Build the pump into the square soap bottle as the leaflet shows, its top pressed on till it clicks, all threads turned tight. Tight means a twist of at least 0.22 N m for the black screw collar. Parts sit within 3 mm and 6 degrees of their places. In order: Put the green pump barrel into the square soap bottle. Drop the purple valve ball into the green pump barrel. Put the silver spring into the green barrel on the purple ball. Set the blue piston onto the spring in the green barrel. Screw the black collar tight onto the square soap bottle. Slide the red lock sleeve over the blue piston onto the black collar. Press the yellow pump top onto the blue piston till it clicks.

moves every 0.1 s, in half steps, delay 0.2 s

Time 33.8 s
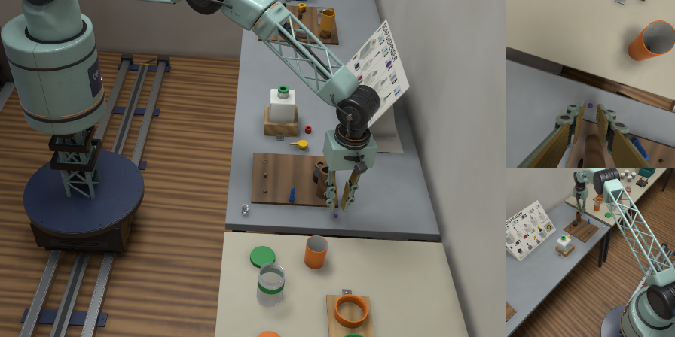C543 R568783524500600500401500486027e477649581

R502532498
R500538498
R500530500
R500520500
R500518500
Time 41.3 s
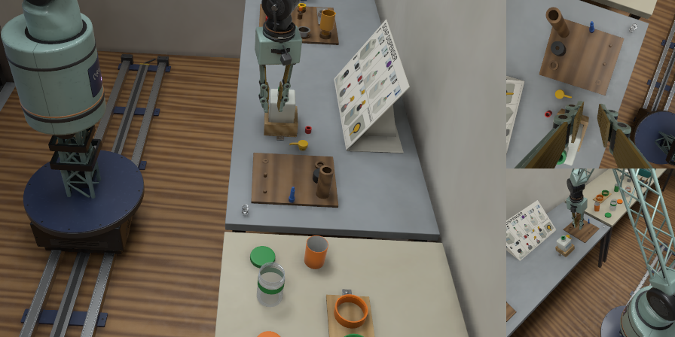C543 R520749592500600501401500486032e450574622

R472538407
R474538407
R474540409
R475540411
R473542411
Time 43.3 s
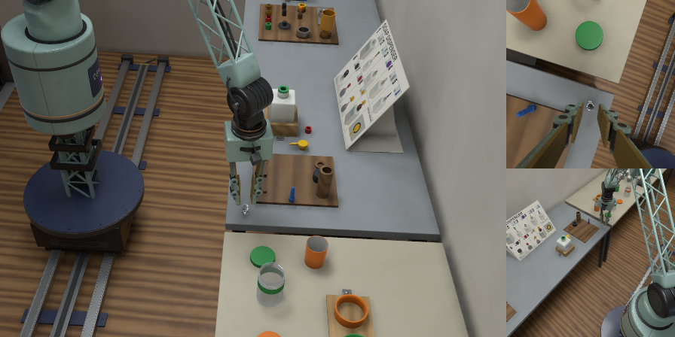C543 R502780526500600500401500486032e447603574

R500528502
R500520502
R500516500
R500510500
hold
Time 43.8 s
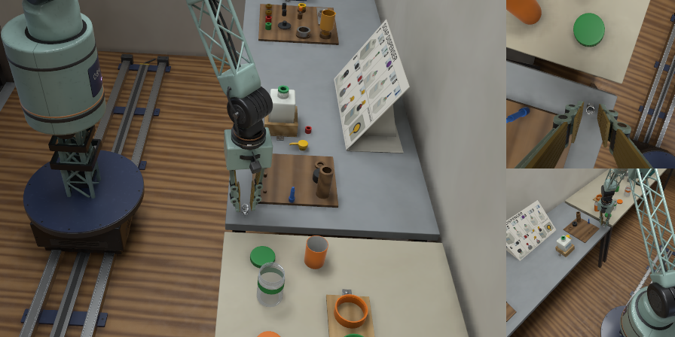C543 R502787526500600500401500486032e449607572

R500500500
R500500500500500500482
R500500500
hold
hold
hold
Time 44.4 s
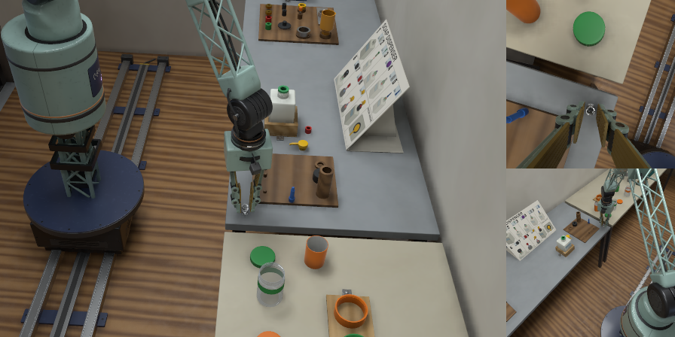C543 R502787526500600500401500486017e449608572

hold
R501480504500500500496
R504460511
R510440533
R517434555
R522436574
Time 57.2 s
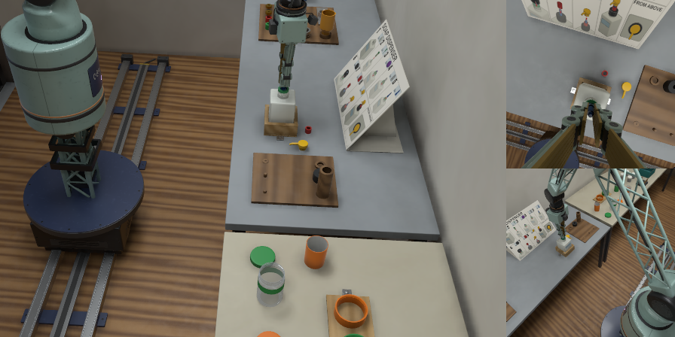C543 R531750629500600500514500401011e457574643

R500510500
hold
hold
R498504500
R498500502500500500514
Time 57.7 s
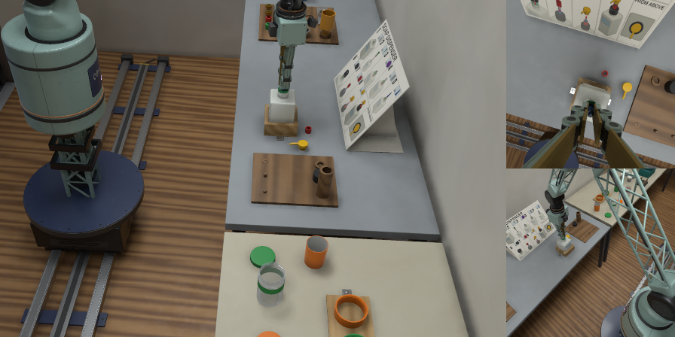C543 R531751629500600500514500401011e458575643

hold
R500500500
hold
hold
hold
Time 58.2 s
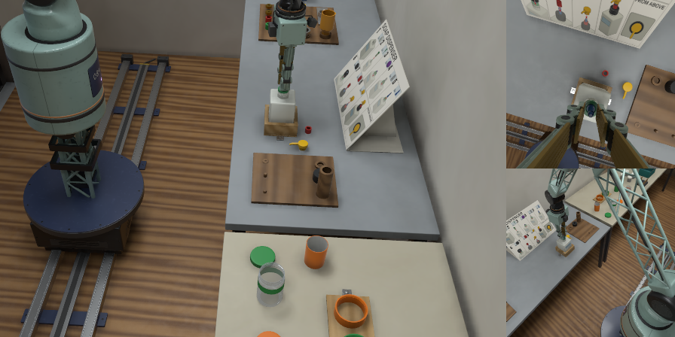C543 R531751629500600500514500401025e458575643

R500474500
R500448500500500500536
R501432494500496500500
R509438484500490500500
R519458457500480502500
R529482430500472502500
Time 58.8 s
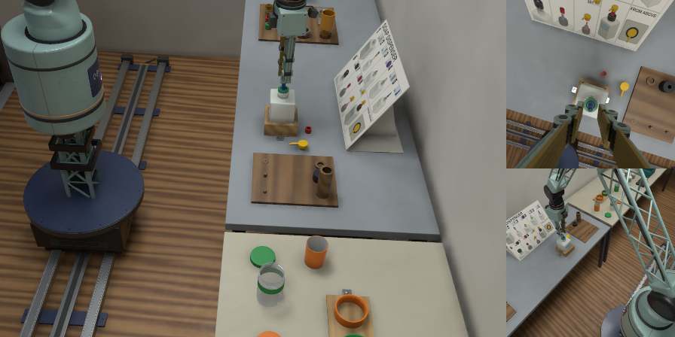C543 R532740628501600500516500401045e451568643

R538514412500466500500
R540534406500464500500
R537550408500464500500
R539558410498464498500
R536562413496462497500
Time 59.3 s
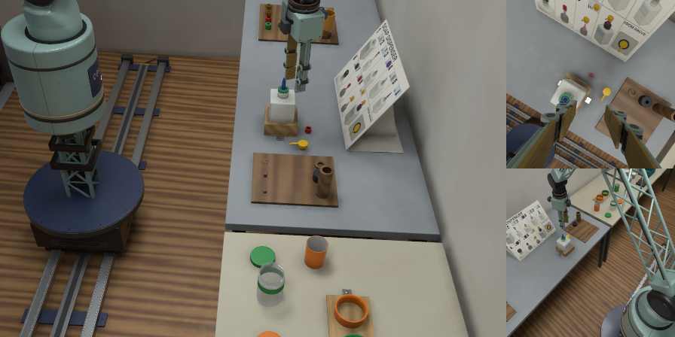C543 R540740608499600501544501410061e458578630

R536564413496462497500
R536566415496464497500
R533566417497464495500
R535570419497462495500
R533572419497464495500
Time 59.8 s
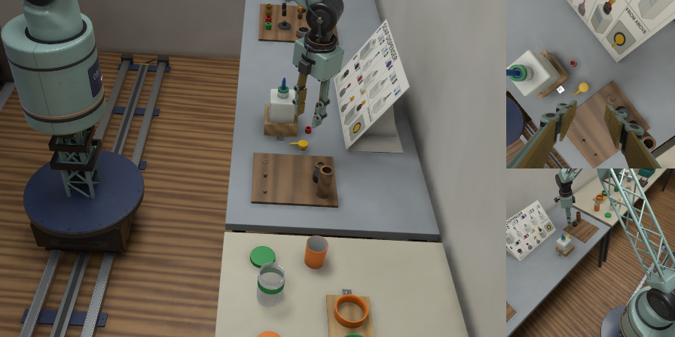C543 R550756585498600501572502431061e469598615

R532570423497466495500
R529562430497468495500
R523550448497476495500
R513534466496484497500
R506516483496492497500
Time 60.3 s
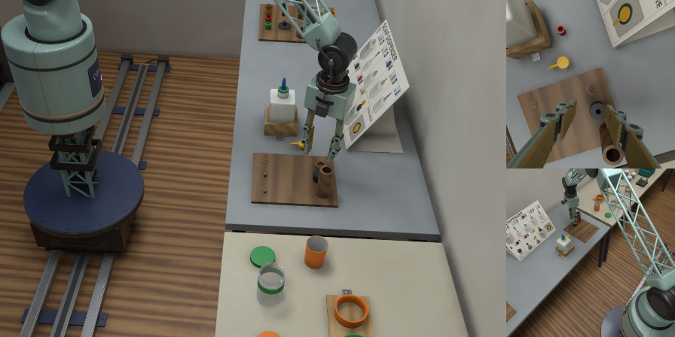C543 R559774565499600502591502458061e476618602

hold
hold
hold
hold
hold
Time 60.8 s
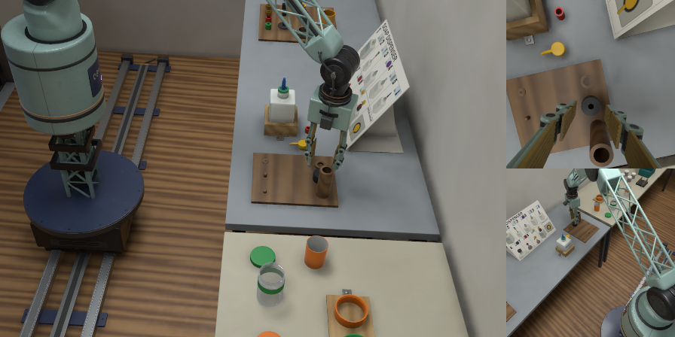C543 R560777562500600500593500462061e476620601

R500520500
R500538500
R500546500
R500538500
R502528500
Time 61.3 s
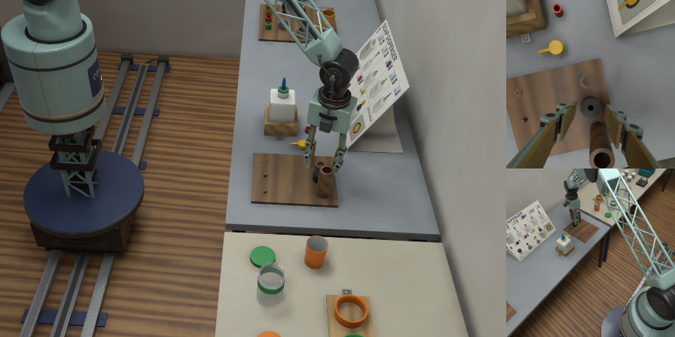C543 R560781562500600500593500462061e477623601

R500520500
R500510500
hold
hold
R500500500500500500479
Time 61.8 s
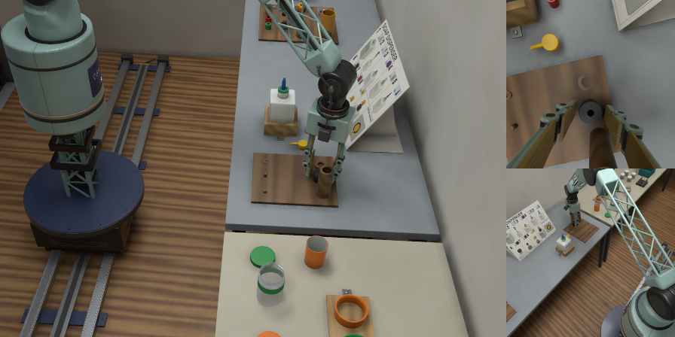C543 R560788562500600500593500462061e479627600

R500500500
hold
hold
hold
hold
hold
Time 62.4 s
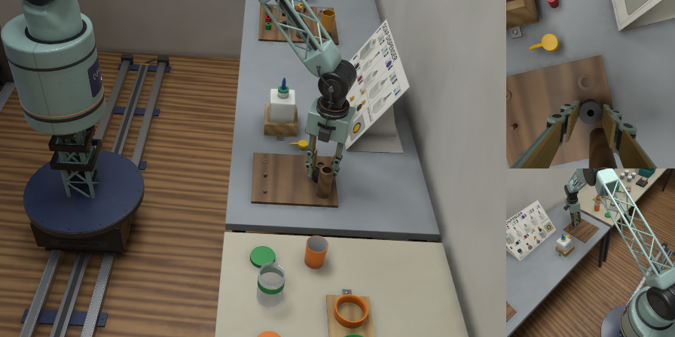C543 R560788562500600500593500462046e479627600

R500500500500500500494
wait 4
R500476500
R500450500
R498430500
R500428502500498500500
R493430513500488502500
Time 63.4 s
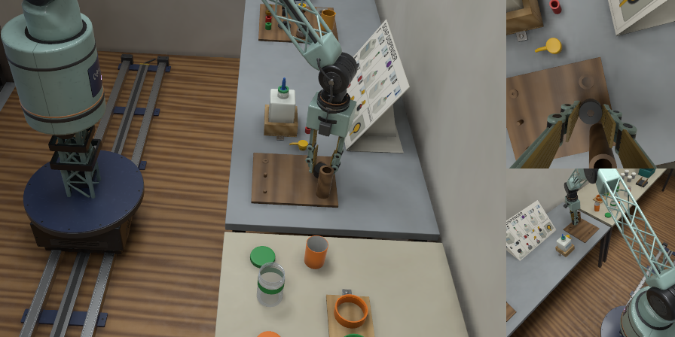C543 R560779562501600500593499462046e476621601

R490432527500476502500
R483436542502470502500
R477436552502466502500
R473440560502464502500
R474446566502466502500
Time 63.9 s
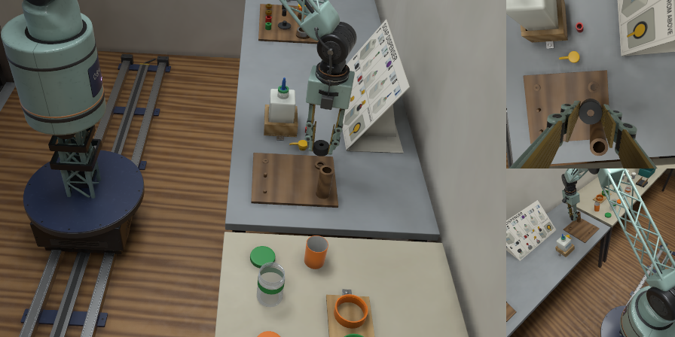C543 R557760570501600499599499484046e470604608

R474452568502466502500
R471454570501464504500
R469458573503464505500
R469460573503466505500
R471462574502466502500
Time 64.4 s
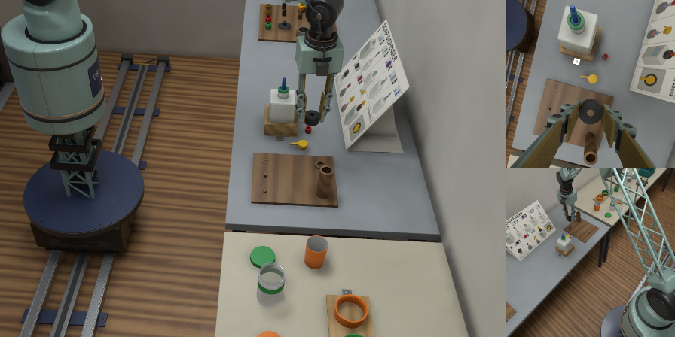C543 R549747589501600499598499518046e462587621

R470464576502464502500
R468468577502464502500
R468472577504464503500
R467474579504464503500
R467478579501466504500
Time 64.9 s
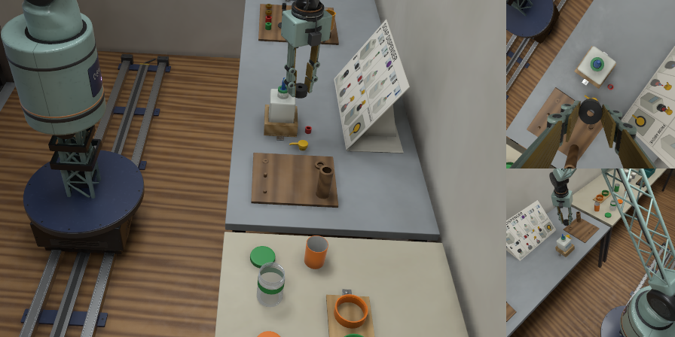C543 R540738610502600499587499550046e454574634

R468486575501468504500
R472496568504470503500
R482506547504478503500
R490514527504486503500
R496512509
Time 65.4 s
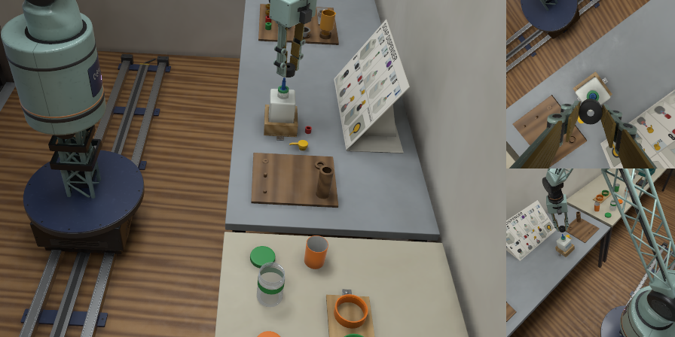C543 R532735628501600499569500572046e450567645

R498506502502498500500
hold
hold
hold
R500516500
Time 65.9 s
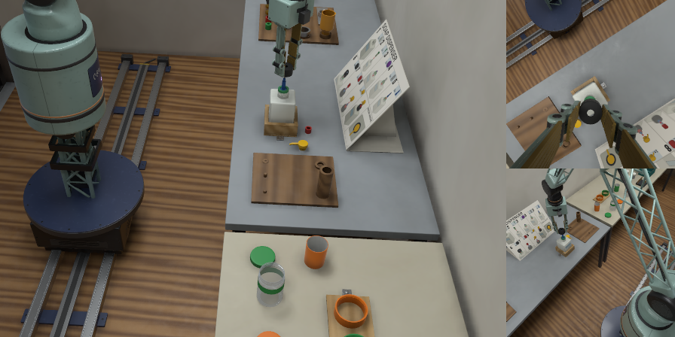C543 R531736629500600500567500574046e450567645

R498532500
R498538500
R498532500
R500528500
R500526500
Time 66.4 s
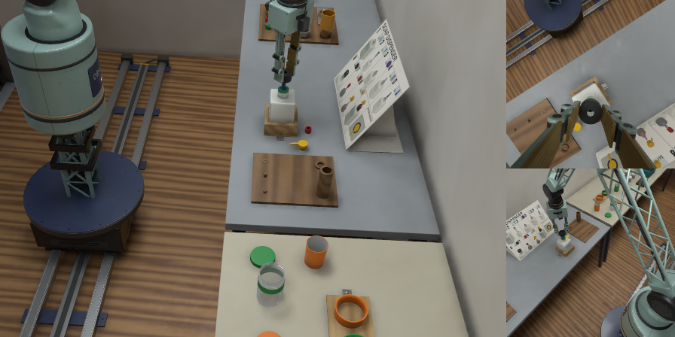C543 R531743629500600500567500574046e454571644

R500524500
R500522500
R502520500
R502516500
R502516500
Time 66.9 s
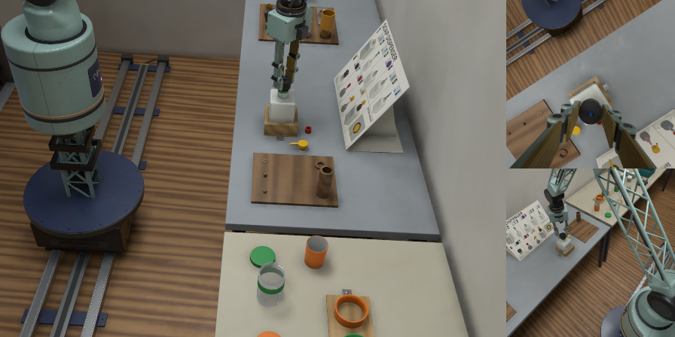C543 R531750629500600500567500574046e458575643

R500518500
R500518500
R500514500
R500506500
hold
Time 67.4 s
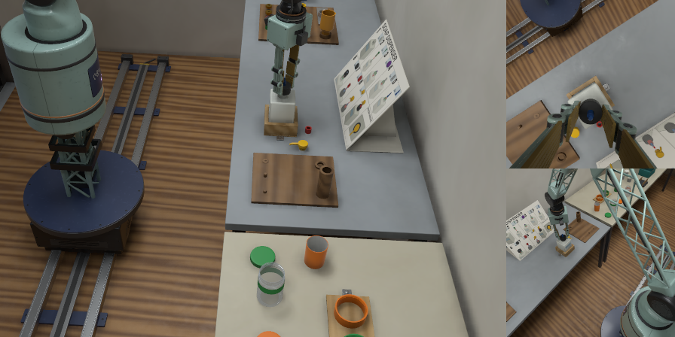C543 R531754629500600500567500574046e460577643

hold
hold
R500504500500534500500
R500504500500568500500
R500504500500578500500
R500504500500578500500
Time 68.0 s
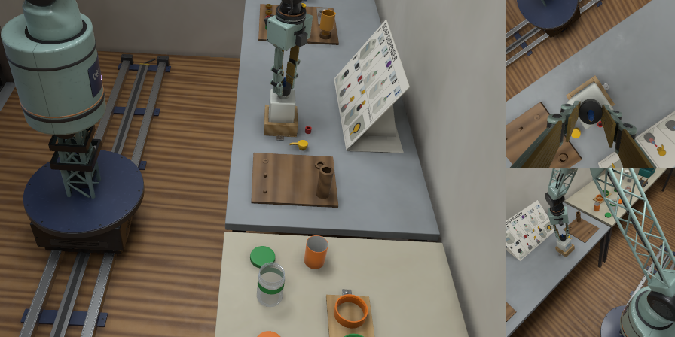C543 R531754629500600500579500561046e460577643

R500504500500580500500
R500504500500580500500
R500504500500580500500
R500504500500580500500
R500504500500580500500
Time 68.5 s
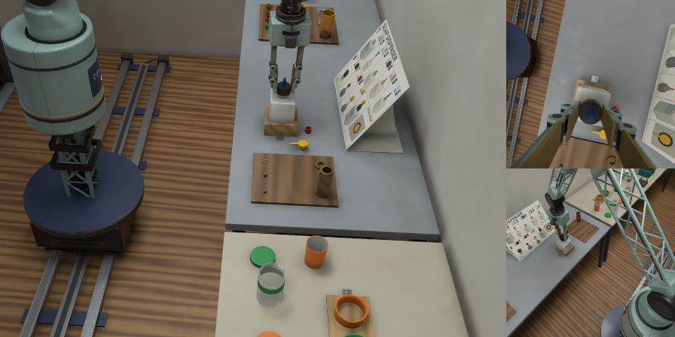C543 R531755629500600500600500491046e460577643

R500504500500580500500
R500504500500580500500
R500504500500578500500
R500504500500578500500
R500504500500580500500
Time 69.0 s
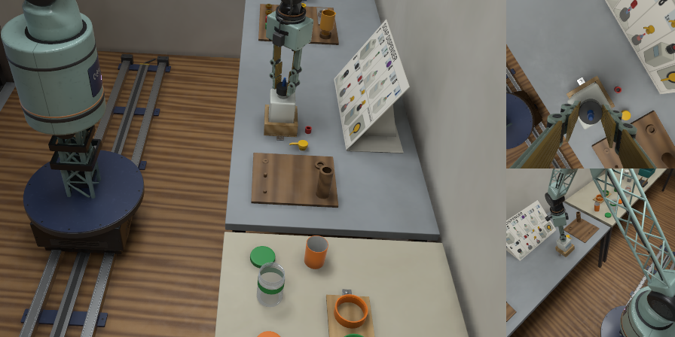C543 R531755629500600500566500425046e460577643

R500504500500580500500
R500504500500580500500
R500504500500580500500
R500504500500580500500
R500504500500580500500
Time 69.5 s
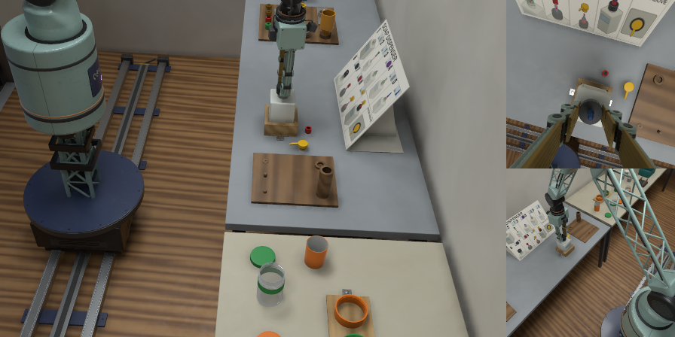C543 R532755629500600500497500400046e460577643

R500504500500580500500
R500504500500580500500
R500504500500580500500
R498504500500580500500
R498504500500580500500
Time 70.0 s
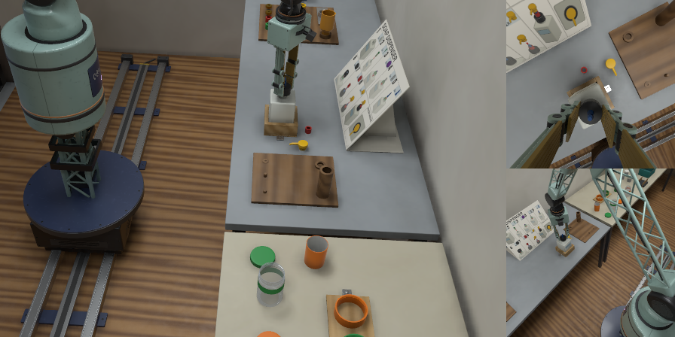C543 R531755629500600500429500430046e460577643

R498504500500580500500
R500504500500580500500
R500504500500578500500
R500504500500578500500
R500504500500580498500
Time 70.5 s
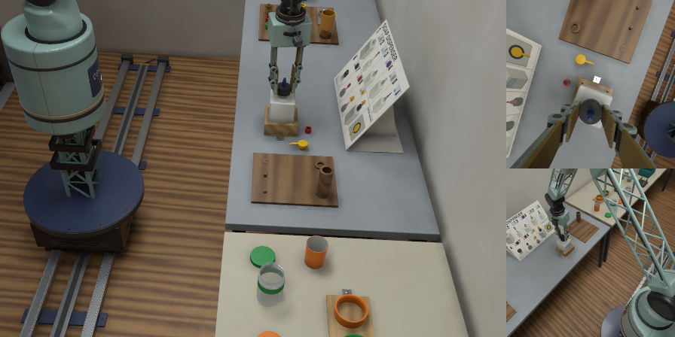C543 R531755629500600500400500498046e460577643

R500504500500580498500
R500504500500580500500
R500504500500580500500
R498504502500580500500
R498504502500580498500
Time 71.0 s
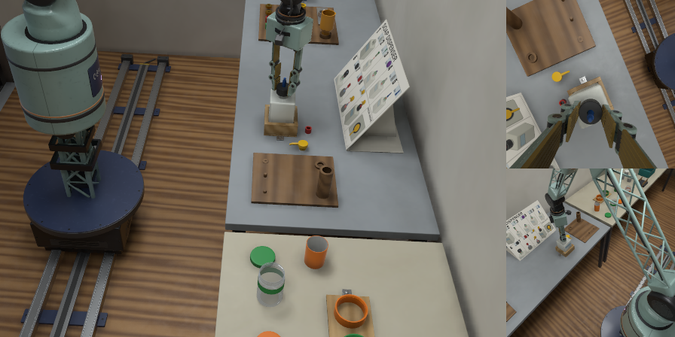C543 R531755629500600500426500567046e460577643

R500504502500580500500
R500504500500580500510
R500504500502558500500
R500504500500526500500
hold
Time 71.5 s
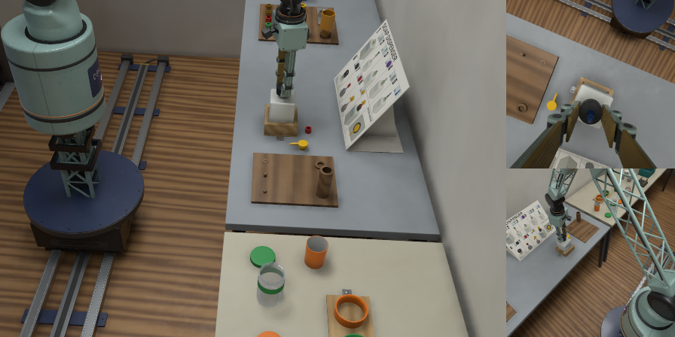C543 R531755629500600500490500600046e460578643

hold
R498500500500478500500
R498500500500446500500
R500500500500426500500
R500500500500420500500
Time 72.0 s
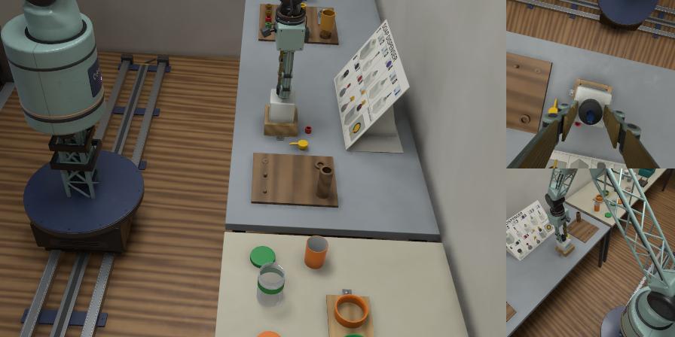C543 R531756629500600500484500599056e460578643

R500500500500422500500
R500500500500422500500
R500500500500422500500
R500500500500420500500
R500500500500422500500
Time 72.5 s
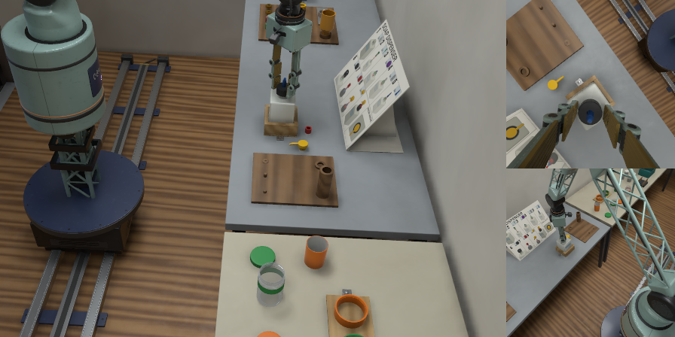C543 R531756629500600500420500561056e460578643

R500500500500422500500
R500500500500422500500
R500500500500422500500
R502500500500422500500
R500500500500420500500
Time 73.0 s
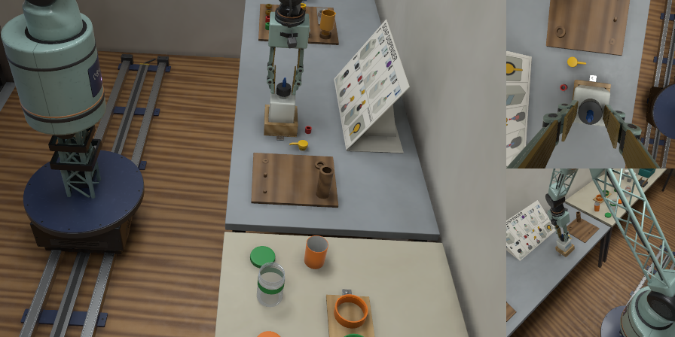C543 R531756629501600500401501489056e460578642

R500500500500420500500
R500500500500422500500
R500500500498422500500
R500500500498422500500
R500500500500422500500
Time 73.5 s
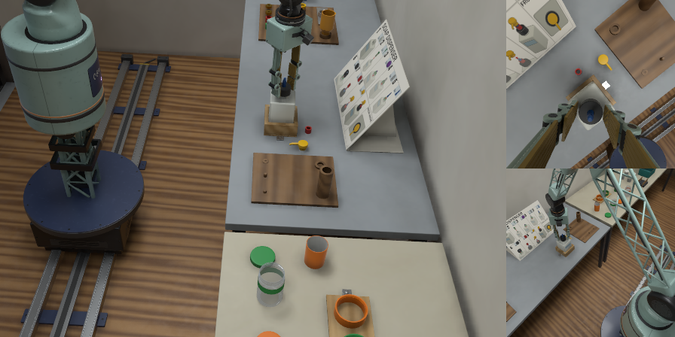C543 R531756629500600500435500424056e460578643

R500500500500420502500
R500500500500422500500
R502502500500422500500
R500500498500422500500
R500500500500422500500
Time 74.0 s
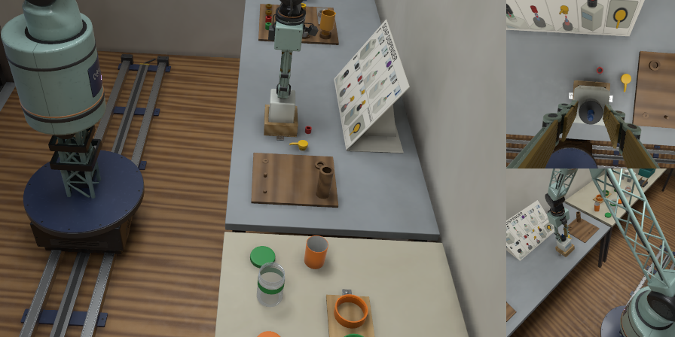C543 R531756629500600500506500400056e461578643

R500500500500434500500
R500500500500464500500
hold
hold
R500500500500502500484
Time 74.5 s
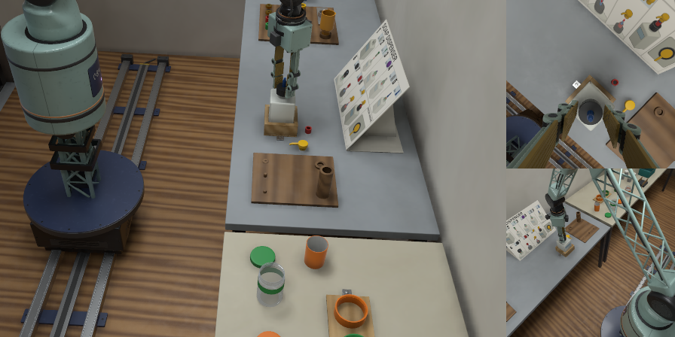C543 R531756629500600500556500417056e461578642

hold
R500500500500500500500
hold
hold
hold
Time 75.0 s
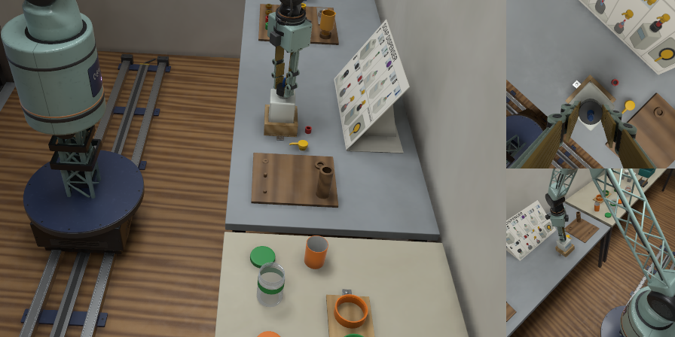C543 R531756629500600500556500417045e461578642

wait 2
R500500500500534500500
R500500500500568500500
R500502500500578500500
R500502500500578500500
R500502500500578500500
R500502500500578500500
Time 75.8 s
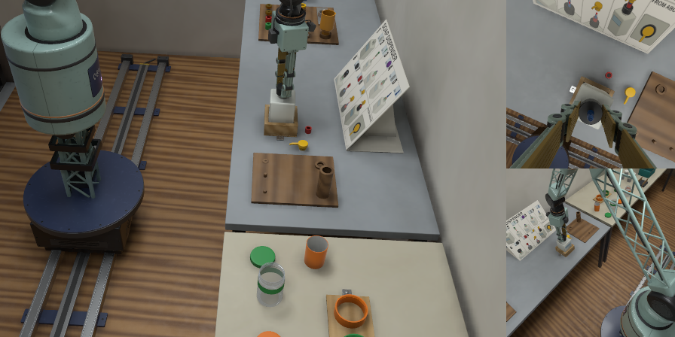C543 R531756629500600500511500401045e461578643

R500502500500580500500
R500502500500580500500
R500502500500578500500
R500502500500578500500
R500502500500580500500
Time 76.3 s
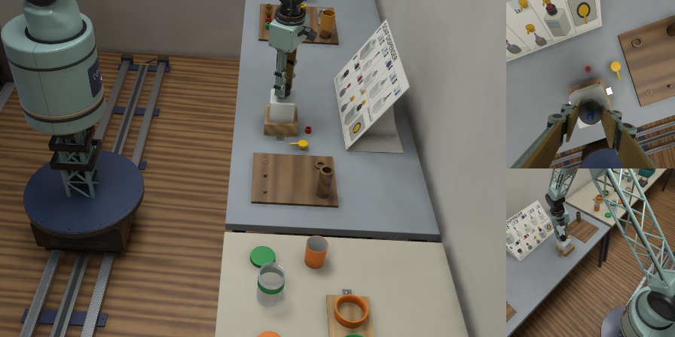C543 R531756629500600500440500420045e461578643

R500502500500580500500
R500502500500578500500
R500502500500578500500
R500502500500578500500
R500502500500580500500
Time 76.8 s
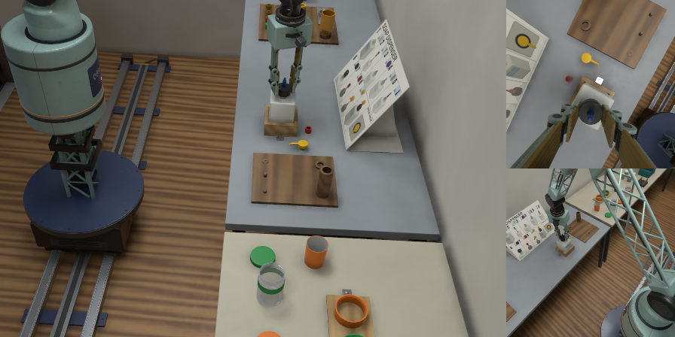C543 R531756629500600500401500484045e461578643

R500502500500580500500
R500502500500578500500
R500502500500578500500
R500502500500578500500
R500502500500578500500
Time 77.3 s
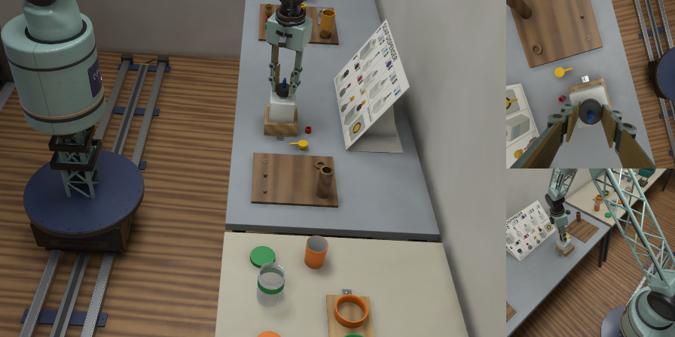C543 R531756629500600500417500556045e461578643

R500502500500578500500
R500502500500580500500
R500502500500578500511
R500502500500554500500
R500502500500522500500
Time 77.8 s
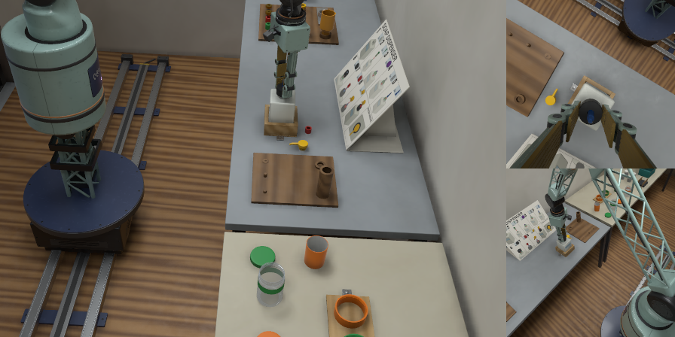C543 R531756629500600500479500598045e461578643

hold
hold
R500498500500474500500
R500500500500442500500
R500500500500424500500
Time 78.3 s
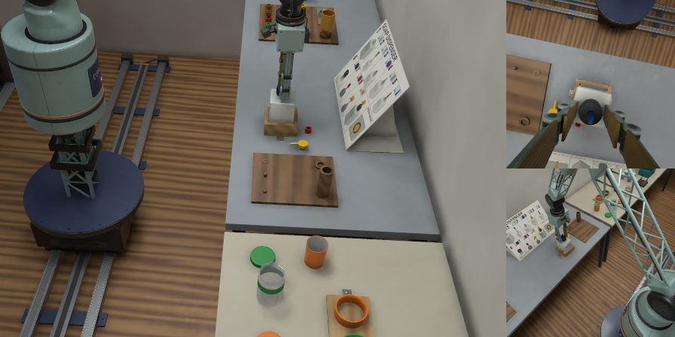C543 R531757629500600500494500600057e461578643

R500500500500420500500
R500500500500420500500
R500500500500420500500
R500500500500422500500
R500500500500420500500
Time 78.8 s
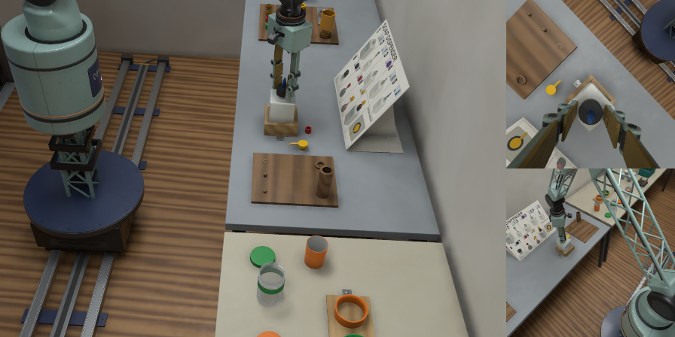C543 R531757629500600500429500570057e461578643

R500500500500420500500
R500500500500422500500
R500500500500422500500
R500500500500420500500
R500500500500420500500
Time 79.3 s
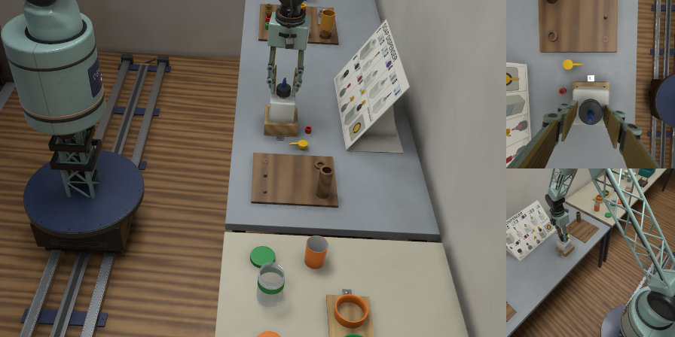C543 R531757629500600500400500502057e461578643

R500500500500422500500
R500500500500420500500
R500500500500420500500
R500500500500420500500
R500500500500422500500
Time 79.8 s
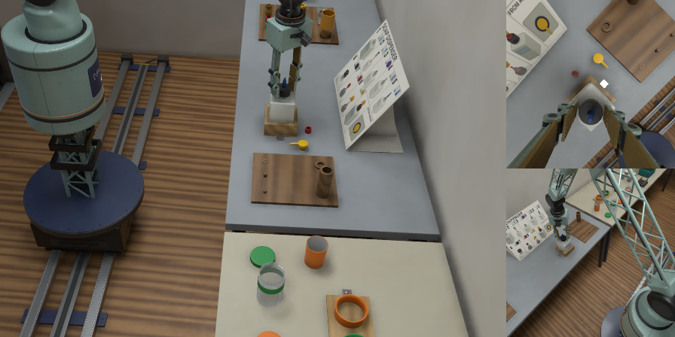C543 R531757629500600500427500431057e461578642

R500500500500422500500
R500500500500420500500
R500500500500420500500
R500500500500422500500
R500500500498420500500
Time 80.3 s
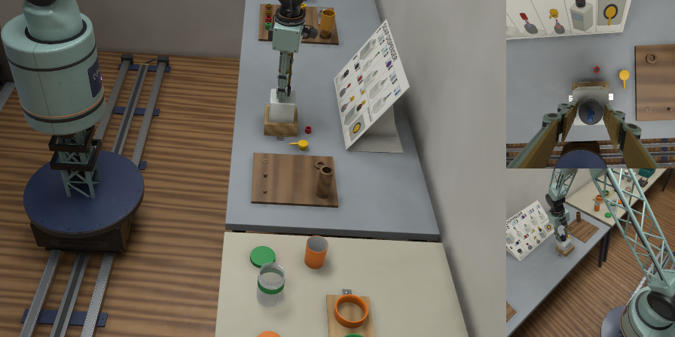C543 R531757629500600500495500400057e461578642

R500500500498420500500
R500500502500422500500
R500500500500446500500
R500500500500478500500
hold
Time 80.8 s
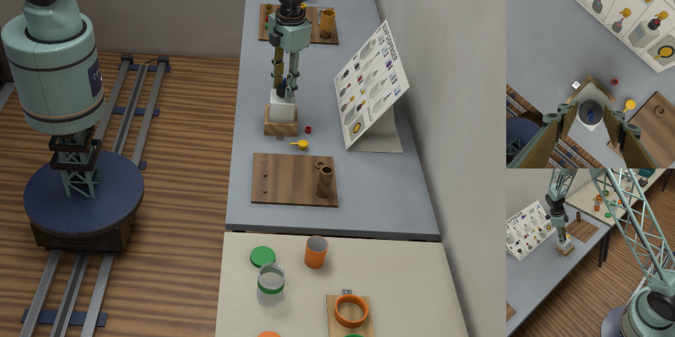C543 R531757629500600500564500423057e461578643

R500500500500500500484
hold
hold
hold
hold
hold
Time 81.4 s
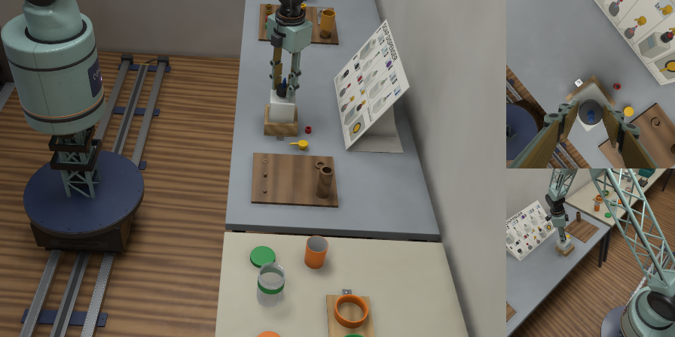C543 R531757629500600500567500426046e461578643

hold
R500500500500502500494
hold
hold
R500500500500534500500
R500500500500568500500
